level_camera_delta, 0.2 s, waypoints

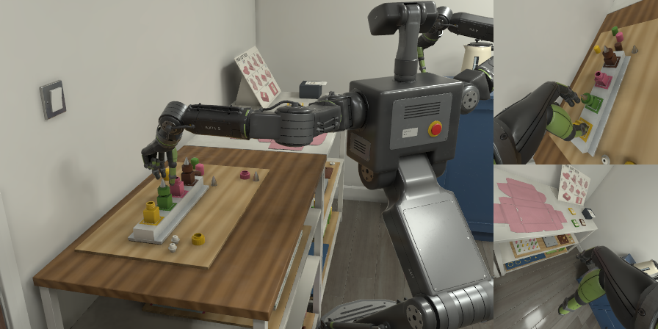R 613 394 1926, 0 100 0, -34 0 94, 96, tips 15 -12 123, 21 106 124, 4 106 125, -13 107 122, -28 104 102. L -239 543 1308, -1 100 0, 61 1 -79, 45, tips 16 -17 124, 24 -76 126, 6 -77 125, -10 -41 63, -22 -39 56. Base. Camera 707, -1 36 93, 100 3 0

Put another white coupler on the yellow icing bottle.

R500500500 L516526448500515499500t500501500i500500500m500500500r500500502l501499501 B500500500
